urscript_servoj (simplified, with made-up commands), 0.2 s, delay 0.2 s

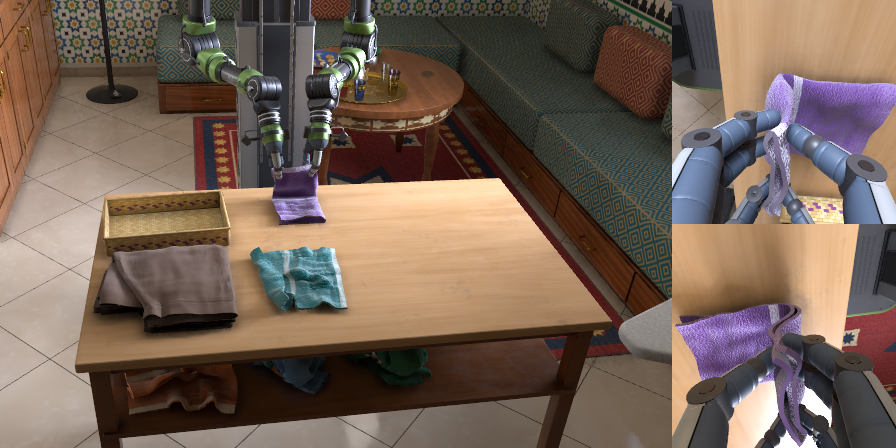R joints -28 -14 107 -13 -56 -144, 402 -51 96, -4 16 -99, -100 2 4, 0, tips 0 -10 146, 12 7 148, -12 7 148. L joints -30 -13 107 -14 -57 -143, 403 40 98, -4 -16 -99, 100 1 -4, 4, tips 0 9 144, 12 -11 145, -12 -11 145. Torso joints 744. Base. Camera 2204 -292 1036, -83 19 -52, 19 98 5
right: servoj([-0.4870, -0.2424, 1.8670, -0.2335, -0.9840, -2.5117])
right: rq_move(255)
right: set_thumb([0.000, -0.010, 0.146])
right: set_index([0.012, 0.007, 0.148])
right: set_middle([-0.012, 0.007, 0.148])
left: servoj([-0.5152, -0.2260, 1.8607, -0.2429, -0.9997, -2.4960])
left: rq_move(248)
left: set_thumb([0.000, 0.009, 0.144])
left: set_index([0.012, -0.011, 0.145])
left: set_middle([-0.012, -0.011, 0.145])
set_torso([0.744])
set_base([0.000, 0.000, 0.0000])

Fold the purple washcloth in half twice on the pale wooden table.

right: servoj([-0.4873, -0.2419, 1.8658, -0.2361, -0.9830, -2.5103])
right: set_thumb([0.000, -0.001, 0.143])
right: set_index([0.012, -0.002, 0.144])
right: set_middle([-0.012, -0.002, 0.145])
left: servoj([-0.5155, -0.2253, 1.8604, -0.2451, -1.0001, -2.4949])
left: rq_move(255)
left: set_thumb([0.000, 0.008, 0.143])
left: set_index([0.012, -0.009, 0.144])
left: set_middle([-0.012, -0.010, 0.145])
set_base([0.000, 0.000, -0.0001])
